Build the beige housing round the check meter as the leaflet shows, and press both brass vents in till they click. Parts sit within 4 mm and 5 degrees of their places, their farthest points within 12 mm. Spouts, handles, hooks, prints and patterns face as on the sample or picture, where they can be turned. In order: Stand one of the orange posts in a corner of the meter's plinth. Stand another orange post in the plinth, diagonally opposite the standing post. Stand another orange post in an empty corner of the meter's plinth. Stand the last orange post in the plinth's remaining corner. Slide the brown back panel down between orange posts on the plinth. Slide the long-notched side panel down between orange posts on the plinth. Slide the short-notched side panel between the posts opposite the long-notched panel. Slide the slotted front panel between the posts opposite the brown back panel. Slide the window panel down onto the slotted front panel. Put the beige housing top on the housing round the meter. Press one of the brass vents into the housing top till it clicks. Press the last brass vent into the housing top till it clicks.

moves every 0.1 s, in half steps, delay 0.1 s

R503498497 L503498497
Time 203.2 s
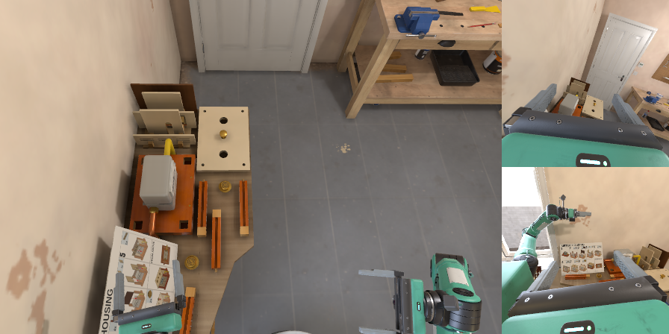C563 R570699267401507509508482598110e670768294 L454686283481507598597487519110e418726162

R503496497 L503494497
R503490497e500494500 L503488497e500490503
R503480497e500484500 L503480497e499480501
R503470497e501474499 L503470497e499470501
R503462497e501466499 L503460497e499462504
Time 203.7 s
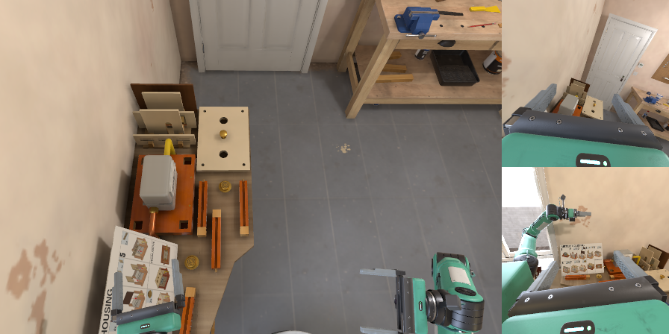C563 R570696267401507509508483598110e670766295 L454683283481507598597487519110e418724162

R503454497e500456500 L503452497e497458506
R503446497e497448503 L503446497e496456510
R503444497e497448503 L503444497e497454511
R503450497e499456501 L503450497e499454504
R503456497e501460499 L503454497e499456501
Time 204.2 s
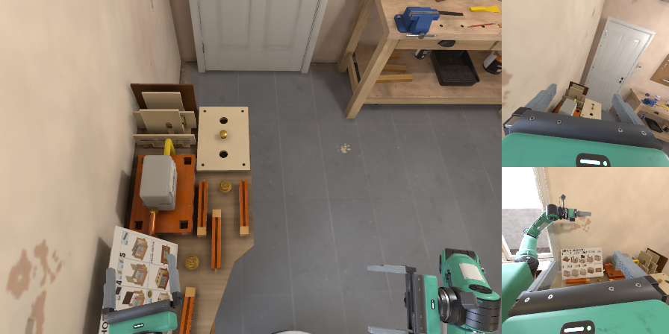C563 R570683267401507509508483598110e670754295 L454670283481507598597487519110e418713163

R503454497e501458499 L504454496e500456503
R503452497e500456500 L503452497e499454504
R503454497e500458500 L503452497e500454503
R503458497e500462500 L503456497e500456503
R503460497e501464499 L503458497e499460501
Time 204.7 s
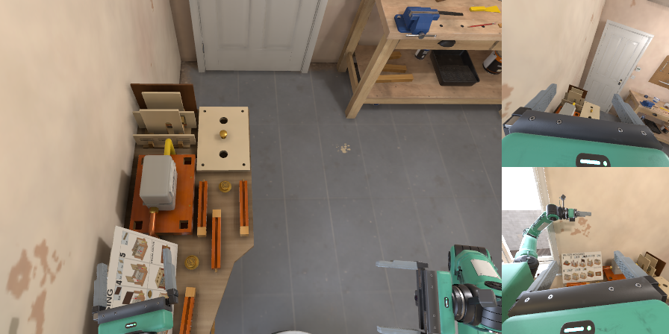C563 R570671267401507509508483598110e670742295 L454658283481507598597487519110e418701163

R503456497e500460500 L503456497e500458503
R503456497e500462500 L503456497e499460504
R504456496e500460500 L503454497e499458504
R503458497e501462499 L503458497e500458503
R503458497e501462499 L504456496e499458501
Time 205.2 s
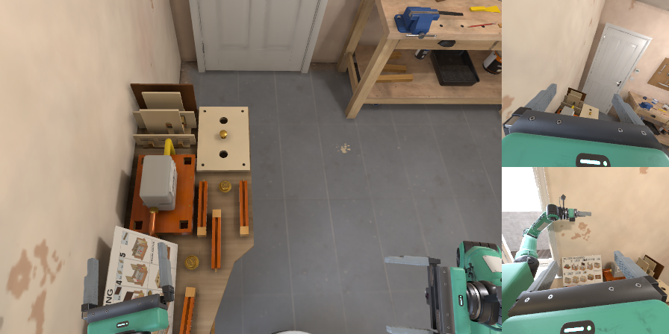C563 R570660267401507509508483598110e670730295 L454647283481507598597487519110e418690163

R503454497e500458500 L504452496e499456504
R504454496e500458500 L503454497e499456504
R504454499e500458500 L503454497e499456504
R503458497e500462500 L503456497e500458503
R503462497e500466500 L503460497e499462501
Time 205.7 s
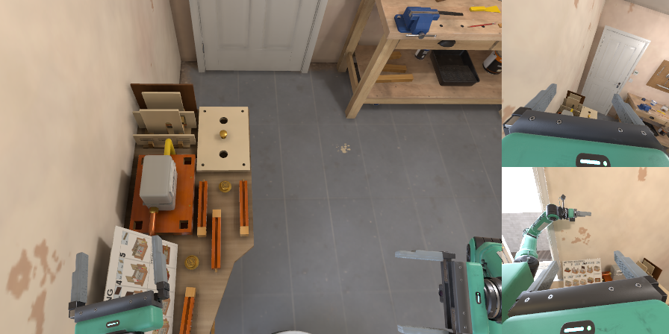C563 R570649267401507509508482598110e670719295 L454635283481507598597487519110e418679163

R503462497e500468497 L503462497e499464501
R503458497e500464497 L503458497e499460501
R504458496e501462499 L504456496e500456500
R504464496e503468497 L504462496e501460499
R504472496e501478496 L504472496e500466497
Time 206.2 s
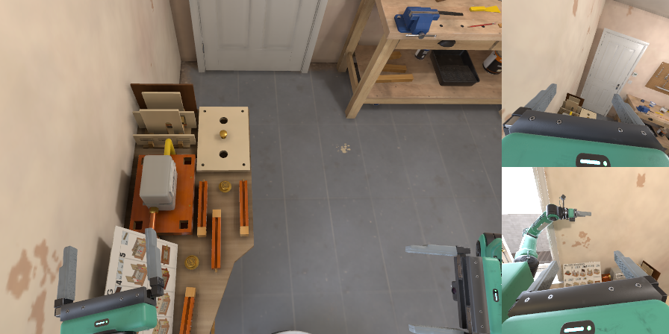C563 R570638267401507509508482598110e670709295 L454625283481507598597487519110e418668163

R503482497e501486496 L503482497e501478499
hold
hold
hold
hold
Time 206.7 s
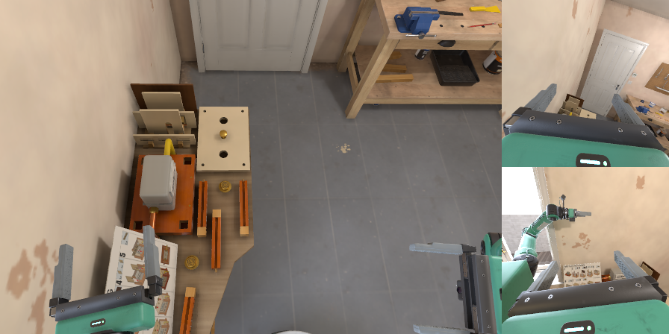C563 R570636267401507509508483598110e670705294 L454622283481507598597487519110e418663162

hold
R515514507499502499460
R528532520497502497460
R543552533497504494460
R555566542494506491460
R559578546493508490473
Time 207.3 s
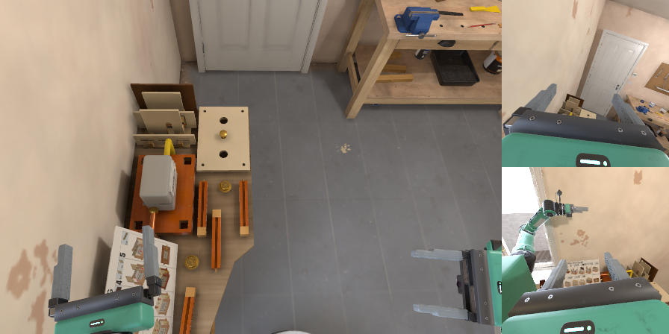C563 R574642271401510511509484598067e676712290 L454622283481507598597487519110e418663162

R562582546492508489500
R562586543492508489500e557570419
R560588542490510487500e555564416
R562592540490512487500e552554410
R562592537492514486500
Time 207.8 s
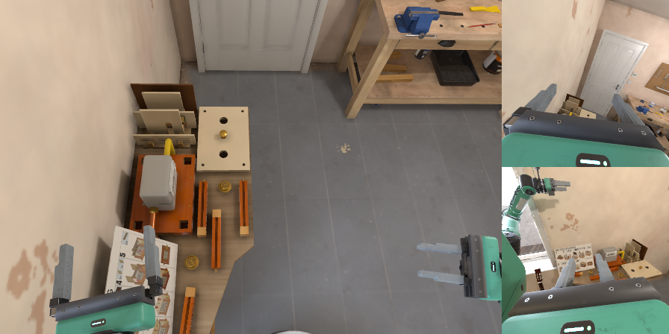C563 R590664283404520517515490598040e693731269 L454622283481507598597487519110e418663162

R560592533492514486500
R560594530489516486500
R562596526489518486500
R562598523490520484500e532524404
R559598520490522484500e524524407
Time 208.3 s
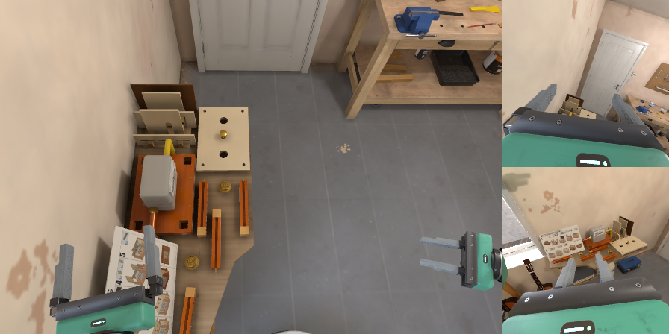C563 R606689293410534527528497596040e706741243 L454622283481507598597487519110e418663162

R559598518489522486500
R561600513490524487500
R558598511492526486500
R549588505493524487500
R542574500494522489500
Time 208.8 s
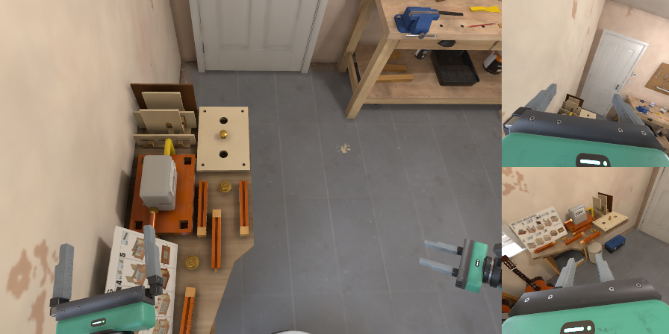C563 R621716298422547541547500588040e710746217 L454622283481507598597487519110e418663162

R531554500496516493500
R523534500499512496500
R511518500
R504506499499502499500
hold
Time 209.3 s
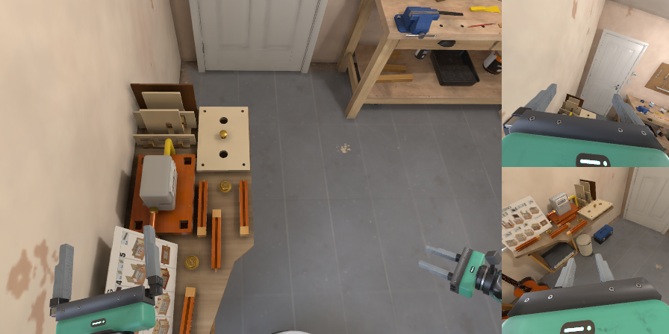C563 R629729298431552550558500581040e709749204 L454622283481507598597487519110e418663162

hold
hold
hold
R501496496
R501496496
R501496496
